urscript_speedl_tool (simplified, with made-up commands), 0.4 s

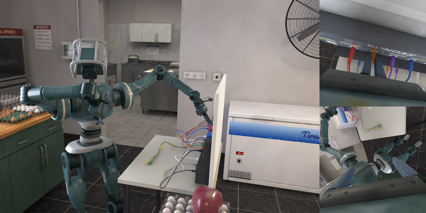R -257 359 1317, 18 62 76, -18 78 -60, 110. L 355 565 1849, 52 85 -13, -26 1 -96, 11. Base. Camera 771, 1 24 97, 100 -2 0

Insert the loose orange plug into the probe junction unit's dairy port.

right: speedl(in_tool([0.000, 0.000, 0.000, 0.00, 0.00, 0.00]), a=5)
right: rq_move(0)
left: speedl(in_tool([-0.015, -0.001, -0.009, -0.01, -0.05, -0.01]), a=5)
left: rq_move(255)
set_base([0.001, 0.000, -0.002])
